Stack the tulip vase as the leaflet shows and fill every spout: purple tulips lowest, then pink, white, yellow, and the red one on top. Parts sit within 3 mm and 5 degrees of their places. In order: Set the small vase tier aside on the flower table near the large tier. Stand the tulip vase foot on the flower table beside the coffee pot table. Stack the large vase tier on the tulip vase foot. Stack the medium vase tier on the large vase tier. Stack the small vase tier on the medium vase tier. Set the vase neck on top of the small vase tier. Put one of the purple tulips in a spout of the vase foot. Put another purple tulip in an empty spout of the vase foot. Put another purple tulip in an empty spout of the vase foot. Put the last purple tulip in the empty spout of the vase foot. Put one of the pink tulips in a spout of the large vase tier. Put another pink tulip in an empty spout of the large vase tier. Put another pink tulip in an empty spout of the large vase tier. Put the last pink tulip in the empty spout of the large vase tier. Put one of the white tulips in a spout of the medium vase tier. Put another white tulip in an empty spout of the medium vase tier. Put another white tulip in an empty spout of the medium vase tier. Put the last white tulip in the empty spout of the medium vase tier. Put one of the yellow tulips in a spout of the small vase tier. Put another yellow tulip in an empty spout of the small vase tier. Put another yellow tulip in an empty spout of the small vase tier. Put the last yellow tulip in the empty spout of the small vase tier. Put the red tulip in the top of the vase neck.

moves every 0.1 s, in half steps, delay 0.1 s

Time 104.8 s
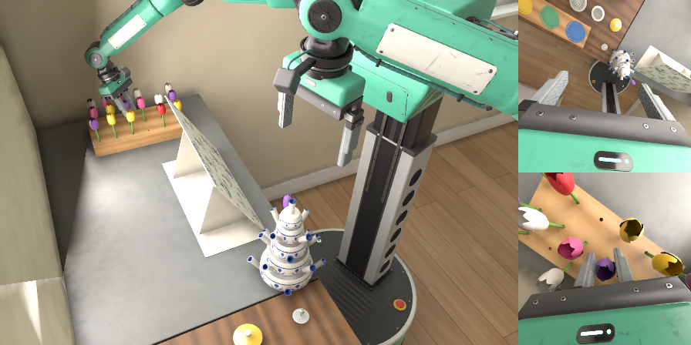C543 R394742575534593488463502407028e452637594 L522616385500600500432500574110e610583359

R502498500500500500497
R502498500500500500496
R502496499500500500509
R502496499500500500497
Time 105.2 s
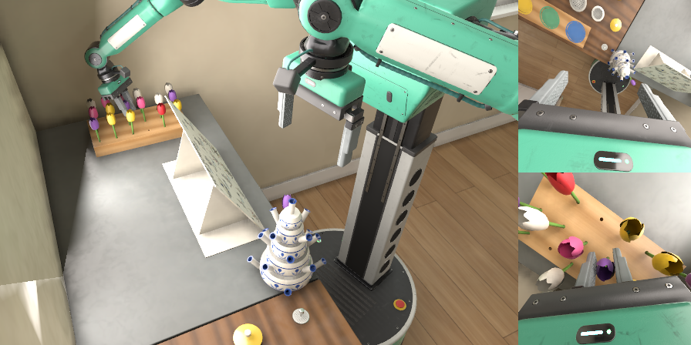C543 R394742575535593488463502407025e452637593 L522616385500600500432500574110e610583359

hold
R504494501
R504478501500500500496
R504460499500500500509
R507440497
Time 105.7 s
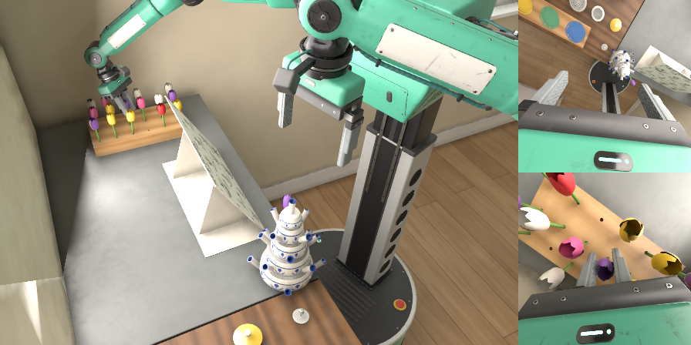C543 R394740575535593488463502407023e452636594 L522616385500600500432500574110e610583359

R506430491500500500497e509462523
R498432465500500502509
R491444432
R486460409500500502500
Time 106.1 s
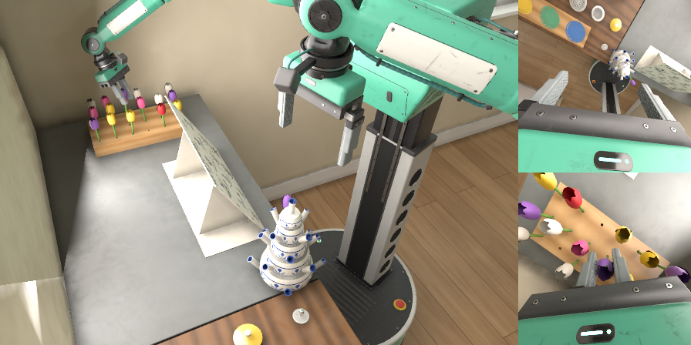C543 R394727572534593488463502407024e454629599 L523616385500600500432500574110e610583359

R486468394499502504500
R489476389
R491478389499502504500
R497480388499502506500
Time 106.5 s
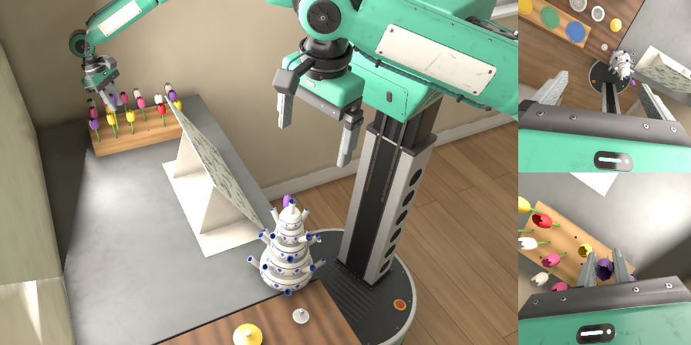C543 R391721551532594488462501407024e450629594 L522616385500600500432500574110e610583359

R501480389499502506500e474498451
R508480387499502506500
R516480389501504506500
R529482392501504506500
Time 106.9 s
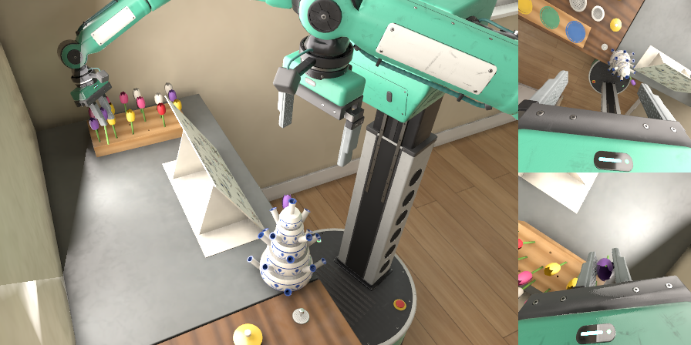C543 R390717527528595487461499408024e446629585 L522616385500600500432500574110e610583359

R539480396499504506500
R551480403499504506500e488494473
R561480405498502508500e489490475
R568480411498502508500e492490480
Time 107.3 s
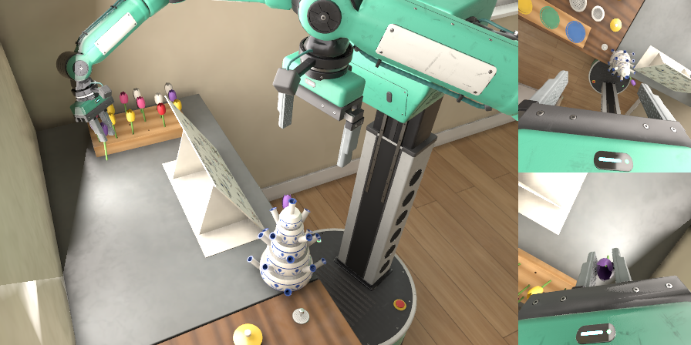C543 R398714505523596486458497409024e443628579 L522616385500600500432500574110e610583359

R573482414498504508500e490494473
R575484417498504508500e489496469
R575482417498504508500e488494464
R575482417498504508500
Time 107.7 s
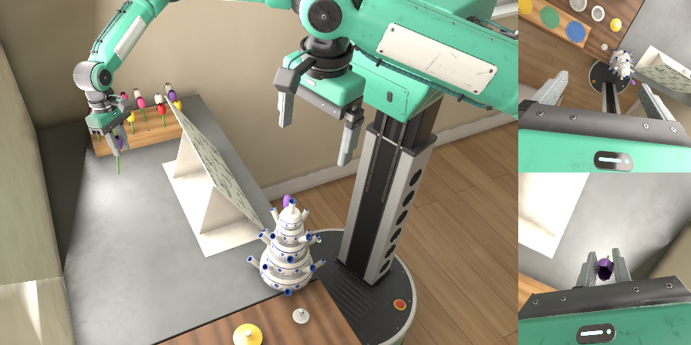C543 R412710486517597485456493410024e442626575 L522616385500600500432500574110e610583359

R573484414498504508500
R572484412498504510500
R571482414498506510500
R573484416498506508500e486492427
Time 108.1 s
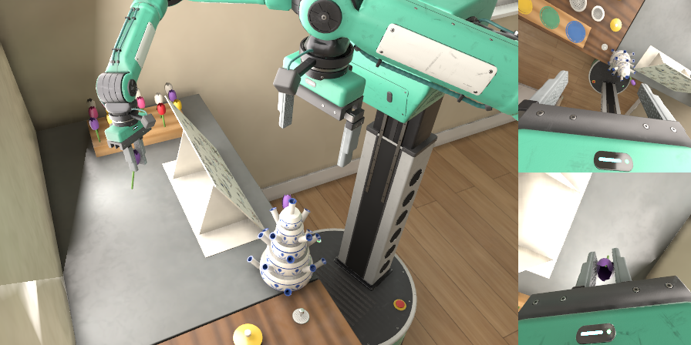C543 R427707468510598483454489412024e439626565 L522616385500600500432500574110e610583359

R576484419498504508500
R578486420498504510500
R582486423498504510500
R585488427498504508500
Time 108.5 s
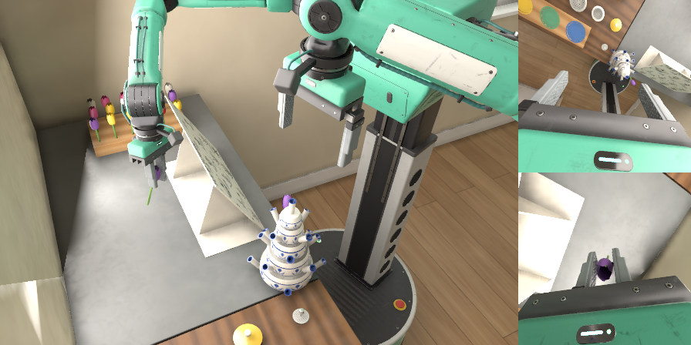C543 R443704450502598481452485414024e437624550 L522616385500600500432500574110e610583359

R587488434498504508500e502496410
R591488437498504508500
R594488440498504510500
R597490445498504510500
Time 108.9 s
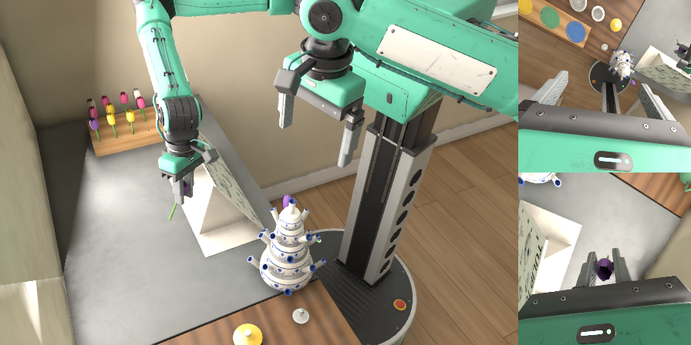C543 R461702435496598480450480416024e437624532 L523616385500600500432500574110e610583359

R598492449498504508500
R600492451498504508500e526504405
R601492454498504508500e533500401
R602494458498504508500e539504402
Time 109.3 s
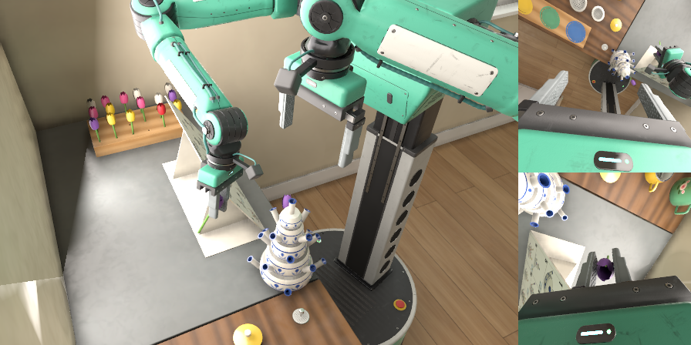C543 R482700423488597479449476417024e442625512 L523616385500600500432500574110e610583359

R602496460496502507500e545506406
R603496462496502507500
R606498467499504506500
R607504474499504506500
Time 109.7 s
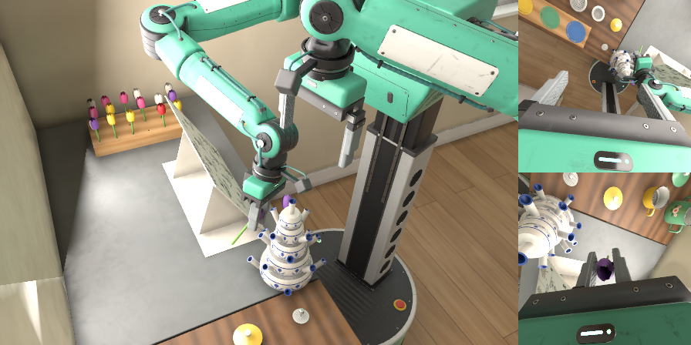C543 R504700414482596477449471419024e451625492 L523616384500600500432500574110e610583359

R607508480496504507500
R606514488496504507500
R607522498498502508500
R603534509498502508500e574528437
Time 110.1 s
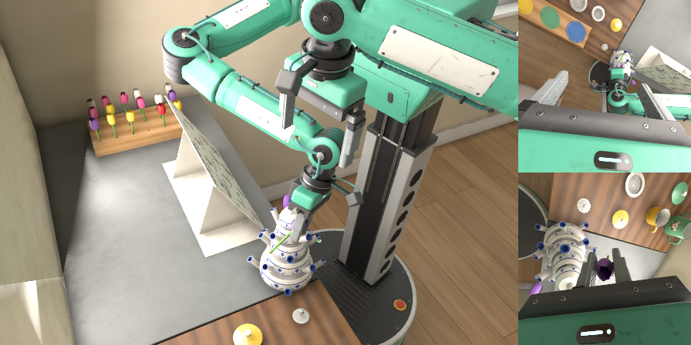C543 R527702409477594476447467421024e466629474 L523616384500600500432500574110e610583359

R597542523496504507500e574532445
R588552537497504505500e567540458
R580560545499502506500
R570566553499502506500
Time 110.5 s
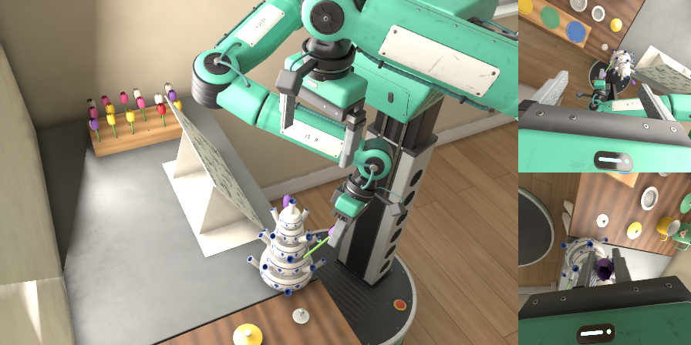C543 R548711412471592475447463423024e482636462 L523616384500600500432500574110e609583359

R563570558499502504500
R552568557e537582507
R544560551e529582515
R530546540500500500500e522558513
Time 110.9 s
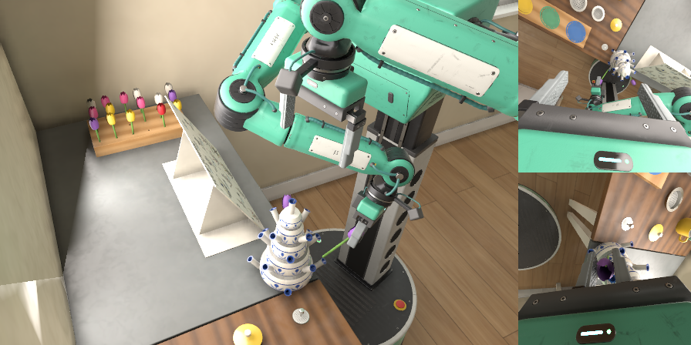C543 R562725423468591475448461424024e493650459 L523616384500600500432500574110e609583359

R518530527e513540513
R509516516e504526511
R503504507e499512506
hold
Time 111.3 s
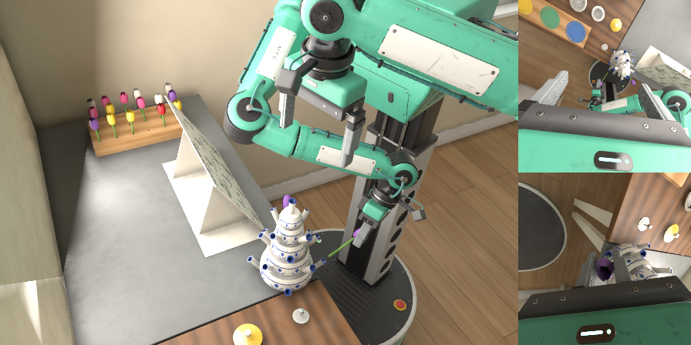C543 R567733429468591475448461424024e496660462 L523616384500600500432500574110e609583359

hold
hold
hold
R499498506
hold
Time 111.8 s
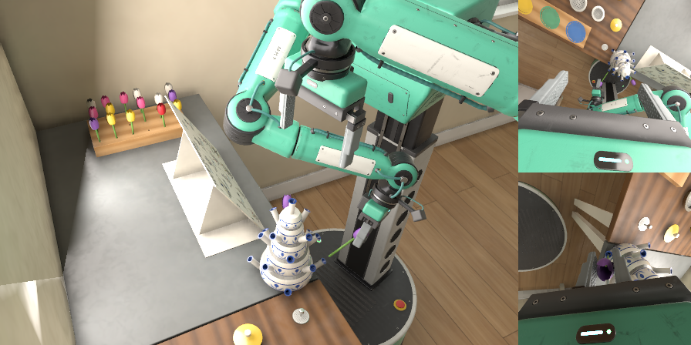C543 R567733429468591475448461424024e496660462 L523616384500600500432500574110e609583359

R499500506
hold
hold
hold
R496504499500500502500
